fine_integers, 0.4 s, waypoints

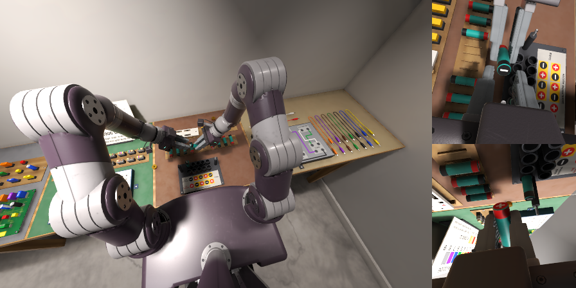R 384 -9 130, -1 69 -72, -100 -5 -4, 17. L 381 46 169, 0 -70 -72, -100 -1 1, 25. Base. Camera 9 -15 738, 51 -11 -85, -22 -98 0
38368,-851,13027,-18302,17067,6964,1724,38089,4618,16873,17797,-17592,7121,2525,0,0,0

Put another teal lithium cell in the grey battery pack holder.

38166,-665,13179,-17723,17569,7335,1334,38128,2474,15075,17715,-17521,7232,2525,-6,-22,-2
